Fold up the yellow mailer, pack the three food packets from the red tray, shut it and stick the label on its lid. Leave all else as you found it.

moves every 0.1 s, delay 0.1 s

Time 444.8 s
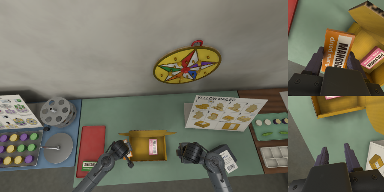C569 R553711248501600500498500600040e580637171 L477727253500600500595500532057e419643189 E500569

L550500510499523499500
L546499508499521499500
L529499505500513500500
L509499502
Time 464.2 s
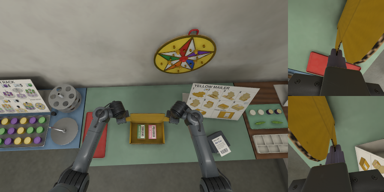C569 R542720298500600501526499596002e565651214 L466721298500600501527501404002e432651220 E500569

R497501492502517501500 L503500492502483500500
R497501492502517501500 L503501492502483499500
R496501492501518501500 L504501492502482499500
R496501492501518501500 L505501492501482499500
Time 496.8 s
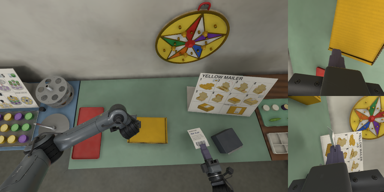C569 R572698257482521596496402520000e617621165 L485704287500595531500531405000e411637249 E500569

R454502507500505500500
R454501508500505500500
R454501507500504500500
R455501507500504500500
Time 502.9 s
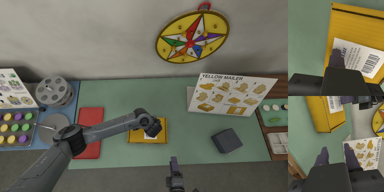C569 R538702238502550587501413550040e591626148 L511717289500595531497531405000e433638256 E500569

L499496479
L499502478
L500507482e498501497
L500508491
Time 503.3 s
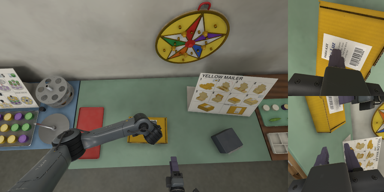C569 R538702237502550587501413550040e591626148 L510717280500595531498531405000e431640253 E500569

L500507498
L499506500
L500505501
hold
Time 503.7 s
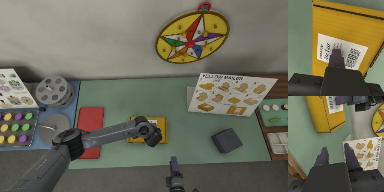C569 R538703238502550587501413550040e591626149 L511719280500595531498531405000e431639254 E500569

L499504500
L499498499
L499492497
L500491488
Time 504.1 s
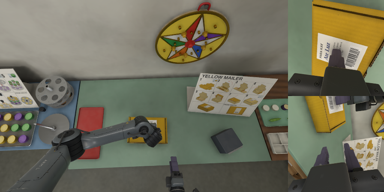C569 R538703238502550587501413550040e591626148 L510717279500595531498531405000e431640252 E500569

L500495479
L500502478
L500507484
L500508492
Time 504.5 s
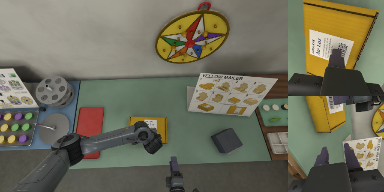C569 R538703238502550587501413550040e591626149 L510718271500595531497531405000e430642249 E500569

L500507498
L500506500
L500505500
hold
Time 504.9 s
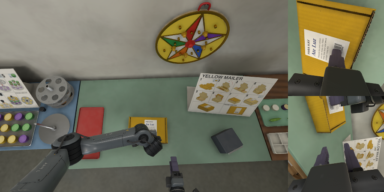C569 R538703238502550587501413550040e591626149 L510719270500595531498531405000e430642250 E500569

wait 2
L499489498500500500524
L494474496500500500535
L478471492
L461479488500500500536e468514455
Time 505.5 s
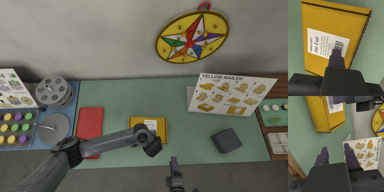C569 R538703238502550587501413550040e591626148 L509714269501595531498531405004e429645244 E500569

L450486486e455507455
L447490484500500501512e451498466
L447491485e450488479
L448492485501500500505e447478490
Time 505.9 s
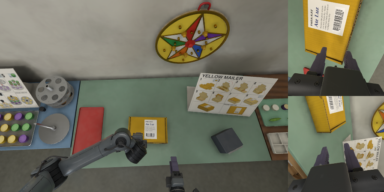C569 R538703238502550587501413550040e591626149 L487706262501595531497531405045e406646225 E500569

L448492485e443468503
L451492486e446458514
L470495491e467469513
L490499497e490488505
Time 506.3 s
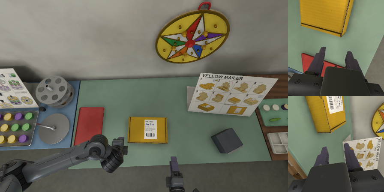C569 R537702238502550587501413550040e591626148 L465702256500595531497531405050e385631229 E500569

hold
hold
hold
hold
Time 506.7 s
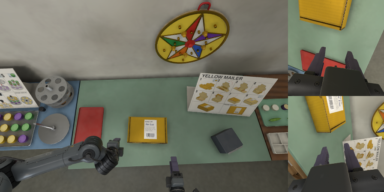C569 R538702238502550587501413550040e591626148 L465702256501595531498531405050e384631229 E500569

hold
hold
hold
hold
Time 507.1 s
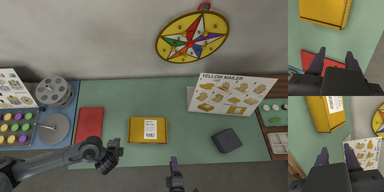C569 R538702238502550587501413550040e591626148 L465702256501595531498531405050e385631229 E500569

hold
hold
hold
hold
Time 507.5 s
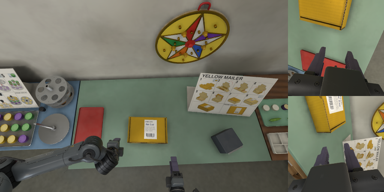C569 R538702238502550587501413550040e591626148 L465702256501595531498531405050e385631229 E500569

done
